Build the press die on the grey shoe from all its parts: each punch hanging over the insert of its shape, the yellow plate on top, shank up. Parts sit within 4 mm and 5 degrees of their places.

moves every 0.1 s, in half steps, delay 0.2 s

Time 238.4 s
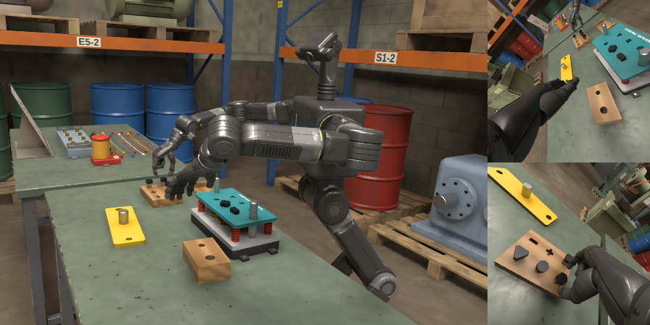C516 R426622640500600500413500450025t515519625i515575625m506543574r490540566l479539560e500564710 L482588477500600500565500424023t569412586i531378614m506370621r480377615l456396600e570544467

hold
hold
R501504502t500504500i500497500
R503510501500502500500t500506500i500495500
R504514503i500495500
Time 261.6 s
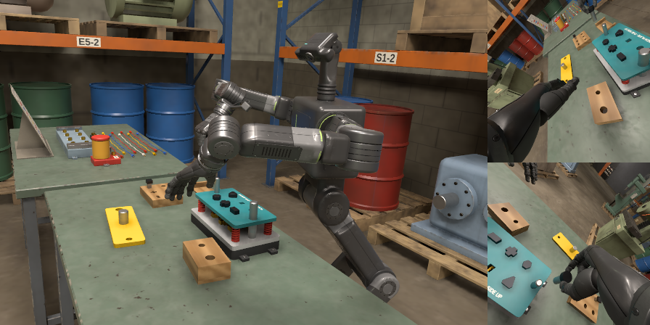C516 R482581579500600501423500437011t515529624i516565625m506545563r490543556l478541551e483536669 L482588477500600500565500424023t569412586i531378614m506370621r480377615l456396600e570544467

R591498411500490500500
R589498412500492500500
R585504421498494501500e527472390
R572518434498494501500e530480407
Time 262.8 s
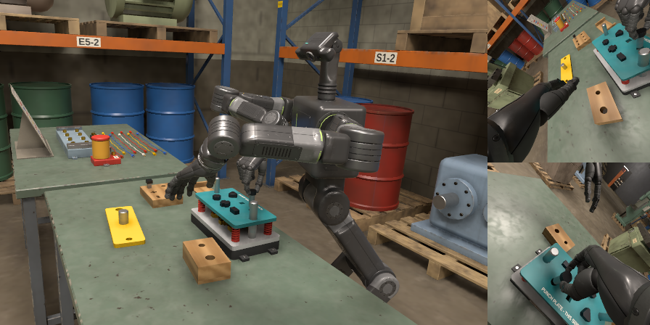C516 R515600544500600500430500429011t516529624i516565625m506545563r490543556l478541551e487542627 L482588477500600500564500424023t569412586i531378614m506370621r480377615l456396600e570544467

hold
R501498502
R503500501e500514496
R504504503e498528496
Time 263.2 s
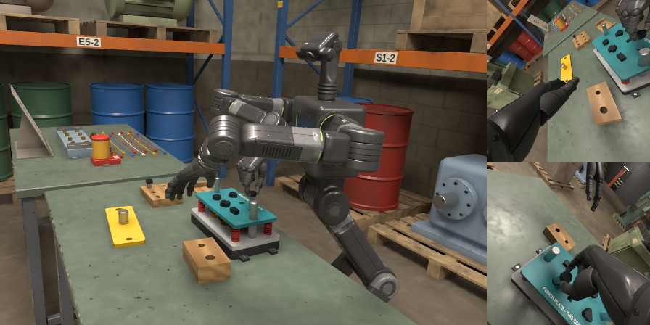C516 R515600544500600500430500429011t516529624i516565625m506545563r490543556l478541551e487543627 L482588477500600500565500424023t569412586i531378614m506370621r480377615l456396600e570544467

R502506504e497528499
R500508504e499522498
R502510504
R501510502
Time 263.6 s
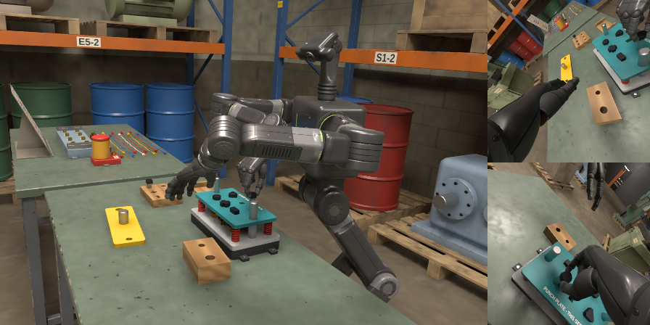C516 R515602544500600500430500429011t516529624i516565625m506545563r490543556l478541551e486548627 L482587477500600500565500424023t569412586i531378614m506370621r480377615l456396600e570544467

R501508502
R501508502e501514497
R502510504e501518497
R502510504e501518497
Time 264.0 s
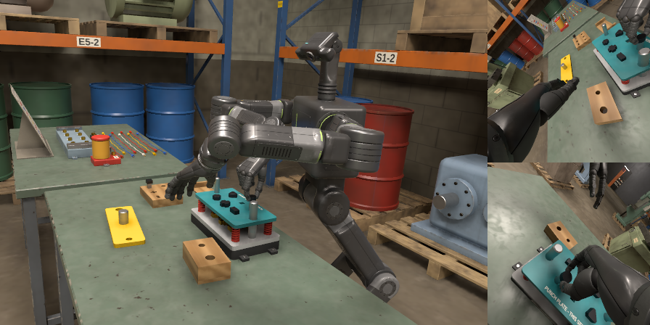C516 R515604544500600500430500429011t516529624i516565625m506545563r490543556l478541551e486550627 L482588477500600500565500424023t569412586i531378614m506370621r480377615l456396600e570544467

R502510504e501516497
R501508502e501516497
R501508502e501518497
R501508502
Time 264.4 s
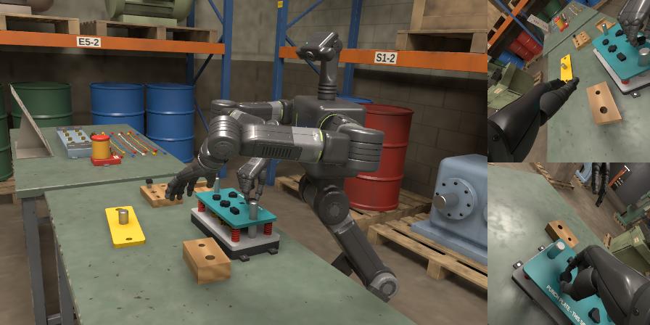C516 R515607544500600500430500429011t516529624i516565625m506545563r490543556l478541551e486554627 L482588477500600500565500424023t569412586i531378614m506370621r480377615l456396600e570544467

R501508502
R502510504e503516496
R502510504e502520499
R501508502e502520499
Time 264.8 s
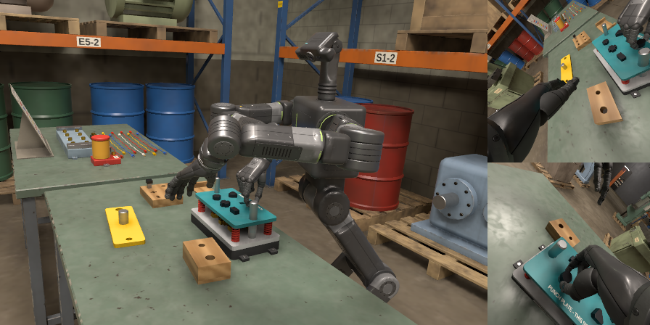C516 R515609544500600500430500429011t516529624i516565625m506545563r490543556l478541551e486557627 L482587477500600500565500424023t569412586i531378614m506370621r480377615l456396600e570544467

R501508502e503514496
R501508502e503512496
hold
hold
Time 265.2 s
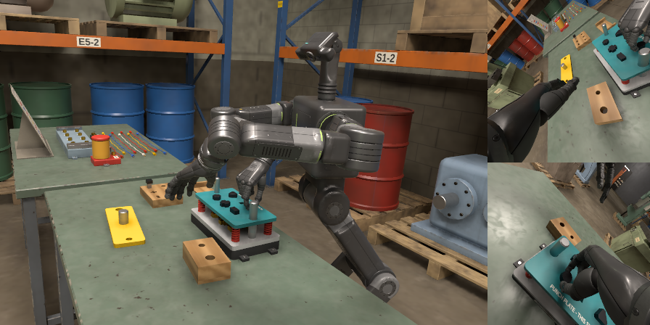C516 R515612544500600500430500429011t516529624i516565625m506545563r490543556l478541551e486560627 L482588477500600500565500424023t569412586i531378614m506370621r480377615l456396600e570544467

hold
Rt500508498i501493498
R501498502t500501500i500499500
Rt500499500i500501500
R501492502t500498500i500502500
R500464504t500498500i500502500
R497434506t500498500i500502500
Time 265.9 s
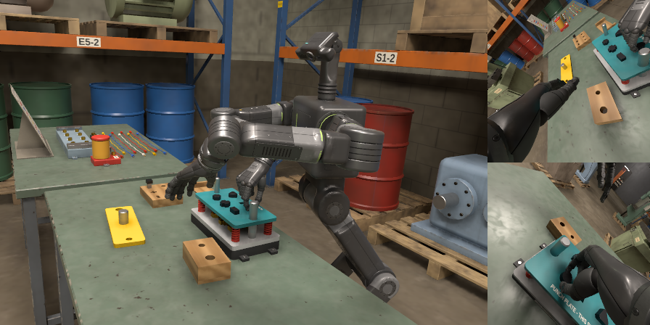C516 R515612544500600500430500429013t515527624i515566625m506545563r490543556l478541551e486560627 L482588477500600500565500424023t569412586i531378614m506370621r480377615l456396600e570544467

R483416518t500493500i500506500m500499504r500499502l500499502
R466416534500502500500t500494500i500506500m500500506r500498506l500498505e487428539
R440436557500506500500m500500506r500499504e480436569
R417460574500506500500m500500506r500497504e477472596
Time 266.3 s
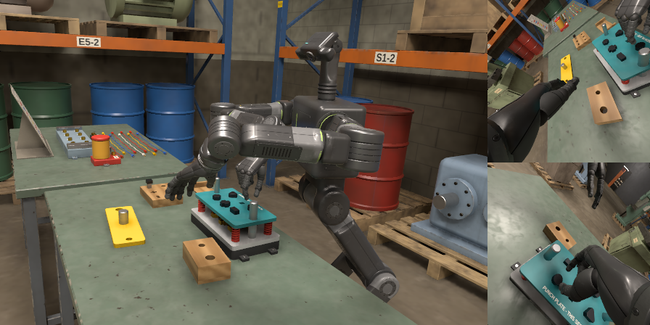C516 R513598546500600500430500429019t515523624i515570625m506544565r490542557l478541552e484550632 L482588477500600500565500424023t569412586i531378614m506370621r480377615l456396600e570543467

R405482585502506499500m500499505r500498504l501500502e480498611
R403492586500506500500m500499504
R403496586500508500500l500500502
R404502588500508500500r500500502l500500502
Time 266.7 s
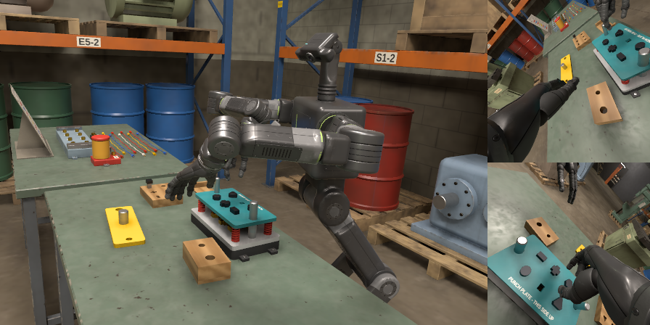C516 R495591562500600500427500432023t515520624i515574625m506544573r490539563l479539556e481546655 L482587477500600500565500424023t569412586i531378614m506370621r480377615l456396600e570543467

R404498588500508500500
R404498588500506500500r500501501l500500502
R402498589500506500500r500501501
R401498587500506500500
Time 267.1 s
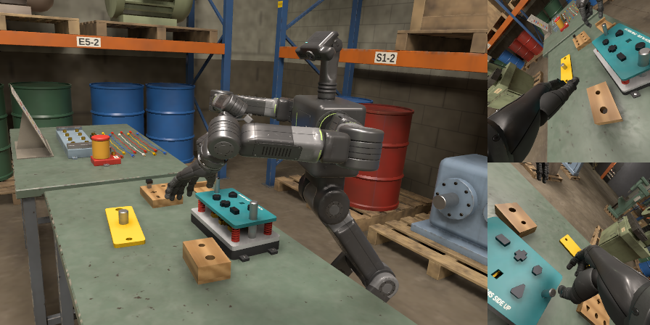C516 R477591577500600500423500436023t515520624i515574625m506543574r490539565l478539558e482548672 L482588477500600500565500424023t569412586i531378614m506370621r480377615l456396600e570543467

R403498586500508500500l501500500
R405498585501508502500
R404498588501508502500
R406498587500506500500
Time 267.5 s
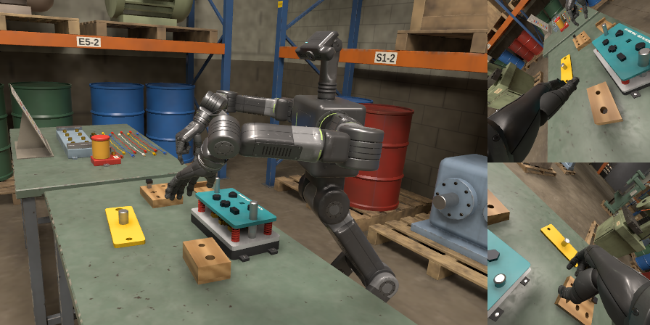C516 R453591598501600500420500440023t515520624i515574625m506543574r490540566l479539559e488550692 L482588477500600500565500424023t569412586i531378614m506370621r480377615l456396600e570543467

R402500589500508500500
R405508585499508503500
R408524583499506503500
R420544575500506500500
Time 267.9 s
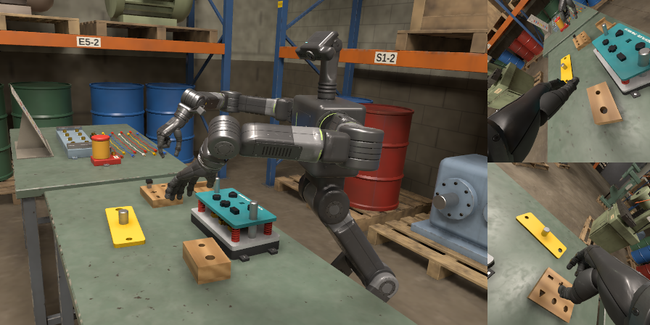C516 R433592616501600500417501445023t515520624i515574625m506543574r490540566l479539559e491552699 L482588477500600500565500424023t569412586i531378614m506370621r480377615l456396600e570543467

R436560559
R456570541501504502500
R475578525
R486584516
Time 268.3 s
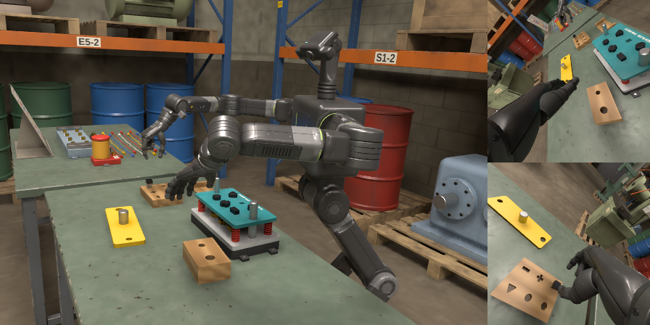C516 R418600629501600500415501447023t515520624i515574625m506543574r490540566l479539559e492555699 L482588477500600500565500424023t569412586i531378614m506370621r480377615l456396600e570543467

R494576510
R498562505
R501534502
hold
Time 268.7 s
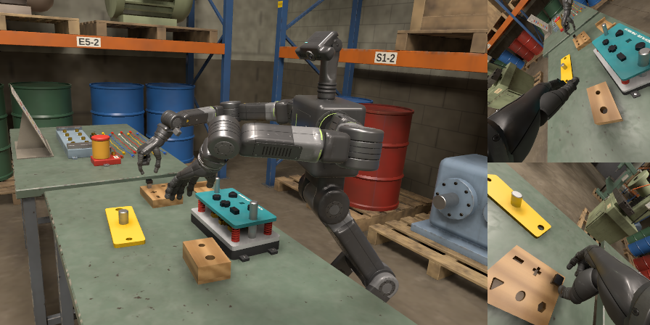C516 R413617633500600501415501448023t515520624i515574625m506543574r490540566l479539559e492563698 L482588477500600500565500424023t569412586i531378614m506370621r480377615l456396600e571543467

hold
hold
hold
R501498502
R501502502498506501500t500505500i500495500
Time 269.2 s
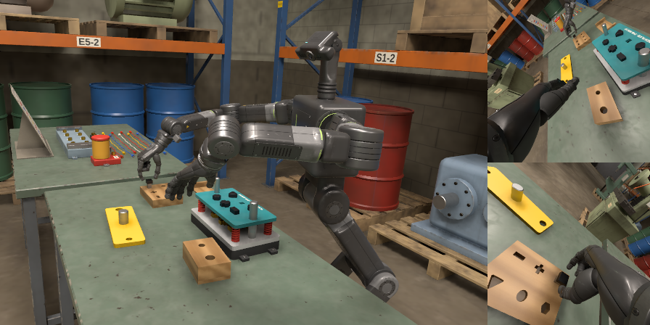C516 R413622633500600501415500448023t515520624i515574625m506543574r490540566l479539559e492565698 L482588477500600500565500424023t569412586i531378614m506370621r480377615l456396600e570543467

R504508503498514501500
R504514503500514500500t500505500
R504514503t500504500i500495500
R503510501t500504500
Rt500504500i500495500
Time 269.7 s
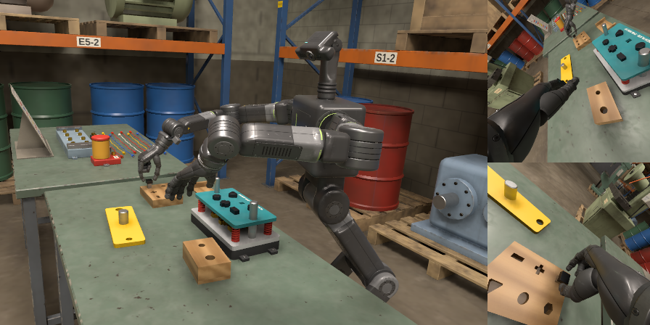C516 R414623633500600500411500454017t515525624i515569625m506543574r490540566l479539559e492566698 L482588477500600500565500424023t569412586i531378614m506370621r480377615l456396600e570543467

Rt500504500i500495500
Rt500504500i500495500
Rt500502499i500498499
Rt500507498i501493498m500500499r500500499l500500499
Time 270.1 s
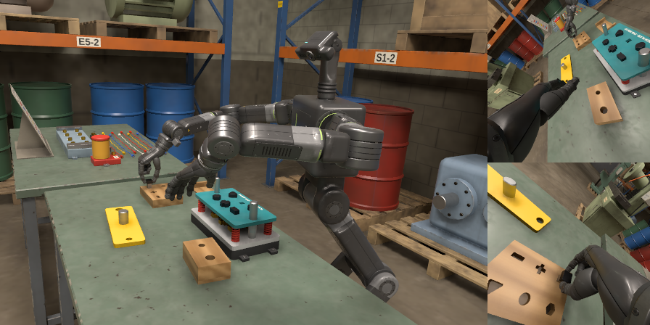C516 R414625633500600500411500455010t515529625i515564626m506543574r490540566l479539559e492566698 L482588477500600500565500424023t569412586i531378614m506370621r480377615l456396600e570543467

Rt501512496i502488496m500500497r500500497l500500497
Rt501514496i502486496
R501492502t501514496m500500497r500500497
R501484502m500500497r500500497l501501498
R501462502m500500497l501501498
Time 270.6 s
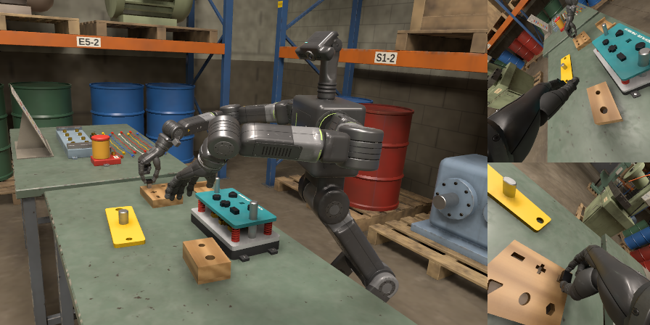C516 R414625633500600500411500455008t515530624i516563625m506543571r490540564l479539557e492566698 L482588477500600500565500424023t569412586i531378614m506370621r480377615l456396600e570543467

R503438501m500500497r500500497l501501498
R504416500m500500497r500500497l500500498
R506406499
R511402494m500500497r500501497l500500498
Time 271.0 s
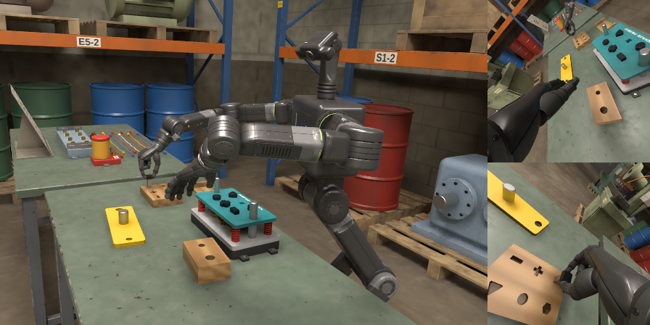C516 R414618633500600500411500455008t515530624i516563625m507544568r490540561l479540555e492563699 L482588477500600500565500424023t569412586i531378614m506370621r480377615l456396600e571543467

R515404490
R527410483
R538418473m500501498r499501499l500501499
R552428461
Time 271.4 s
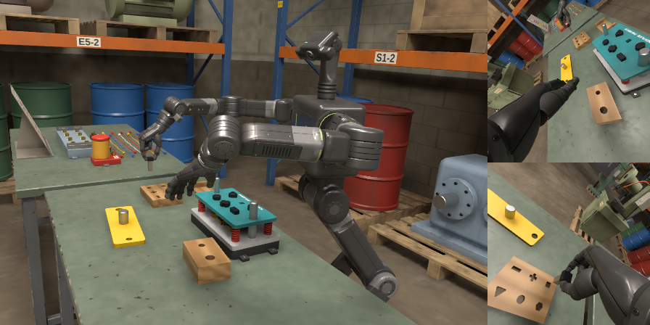C516 R416599631500600500411500455008t515530624i516563625m507544565r491541557l479540552e492555699 L482588477500600500565500424023t569412586i531378614m506370621r480377615l456396600e571543467

R566442449
R580460441500498500500r500502499
R588478432
R593490428499498498500e489480479
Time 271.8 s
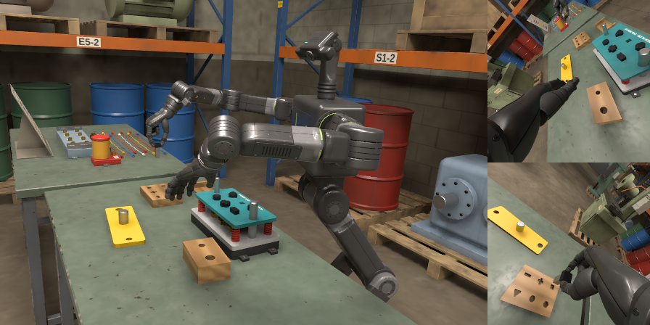C516 R426584623499600500411500455009t515530624i516563625m507545563r490542556l478541551e491549699 L482588477500600500565500424023t569412586i531378614m506370621r480377615l456396600e570543467

R596496426499498498500e486482469
R599498427
R598496425500498500500
R598496425500496500500
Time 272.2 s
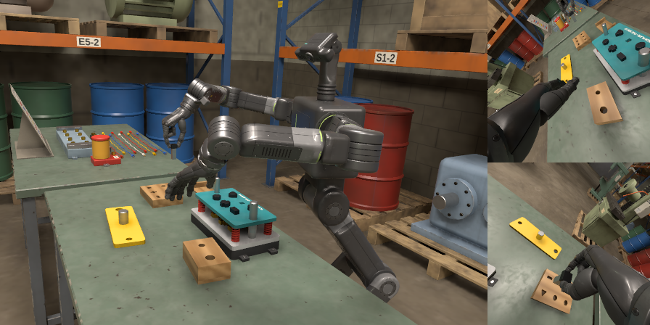C516 R445582608500600500411500454009t515530624i516563625m507545563r490543556l478541551e489545695 L482588477500600500565500424023t569412586i531378614m506370621r480377615l456396600e570545467

R598498425
R598498425499498498500
R599498427
R599496427500498500500
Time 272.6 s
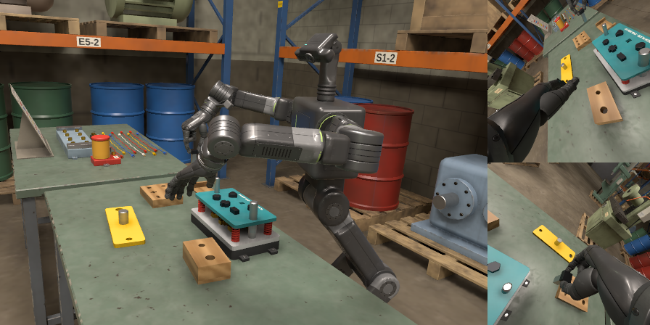C516 R468581589499600500412499452009t515530624i516563625m507545563r490543556l478541551e484541678 L482588477500600500565500424023t569412586i531378614m506370621r480377615l456396600e570545467

R596496426500498500500
R595498427
R594498429499498498500
R583508440
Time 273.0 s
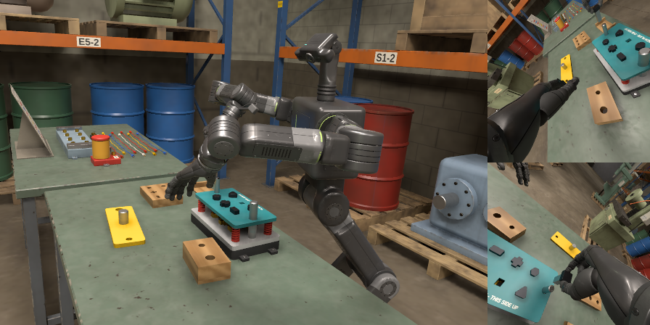C516 R488581573500600500413500451009t515530624i516563625m507545563r490543556l478541551e482537657 L482588477500600500565500424023t569412586i531378614m506370621r480377615l456396600e570545467

R568524450500498500500
R549544465500498500500
R530560479
R516568492
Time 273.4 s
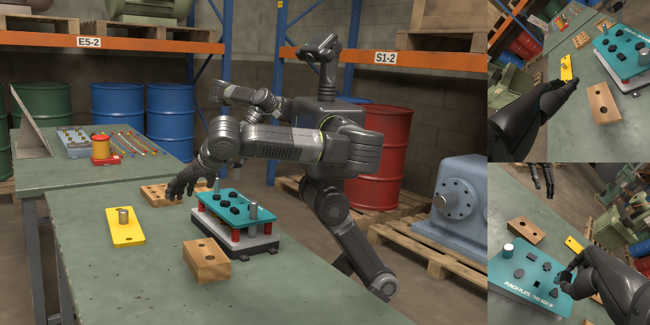C516 R504585560500600500413500450009t515530624i516563625m507545563r490543556l478541551e484537639 L482588477500600500565500424023t569412586i531378614m506370621r480377615l456396600e570544467

R506562499
R504542503
R502520504
hold
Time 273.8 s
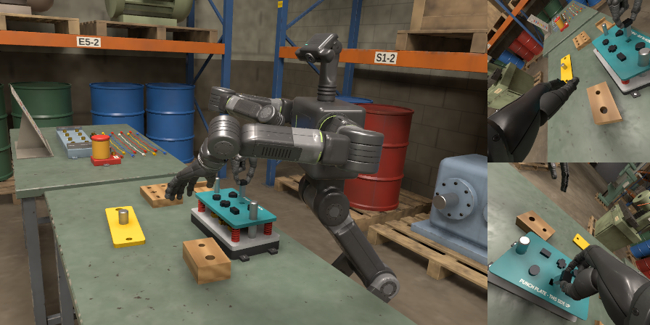C516 R507597558500600500414500450009t515530624i516563625m507545563r490543556l478541551e484543636 L482588477500600500565500424023t569412586i531378614m506370621r480377615l456396600e570544467

hold
hold
R501498502
R503500501
R504504503
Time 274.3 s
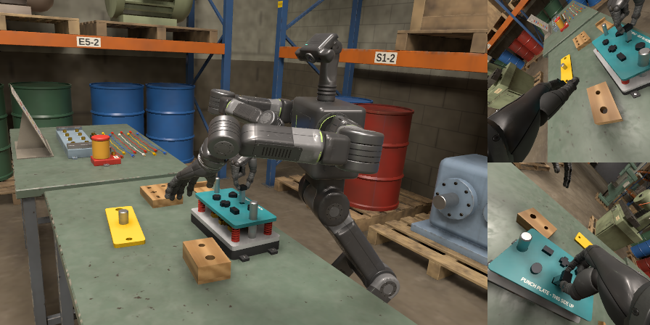C516 R507600558500600500414500450009t515530624i516563625m507545563r490543556l478541551e484544636 L482588477500600500565500424023t569412586i531378614m506370621r480377615l456396600e570544467

R502508504
R501510502e500516496
R501510502e500520496
R501508502e500524496
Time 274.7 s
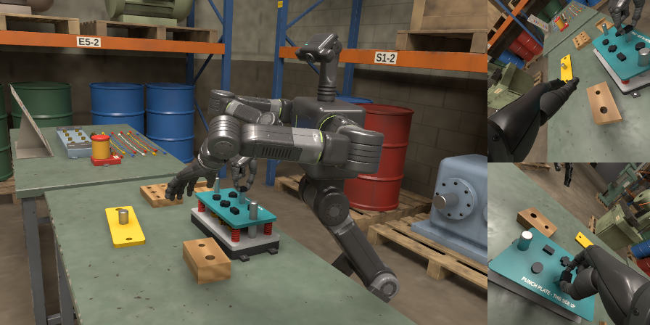C516 R507602558500600500414500450009t515530624i516563625m507545563r490543556l478541551e484545636 L482588477500600500565500424023t569412586i531378614m506370621r480377615l456396600e570544467

R502508504e502520495
R502510504e502518495
R501508502e501516497
R501510502e502518495
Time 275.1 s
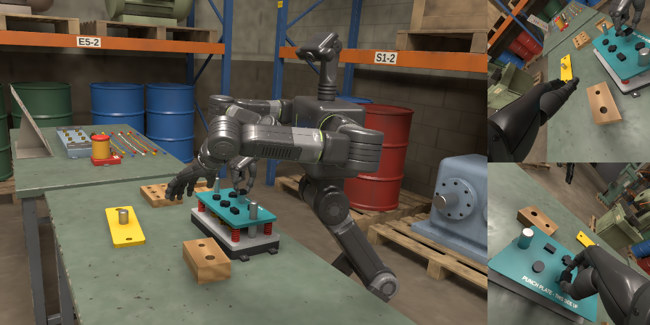C516 R507604558500600500414500450009t515530624i516563625m507545563r490543556l478541551e483550636 L482588477500600500565500424023t569412586i531378614m506370621r480377615l456396600e570544467

R501508502e502514495
R502510504e501516497
R502508504e503518496
R502508504
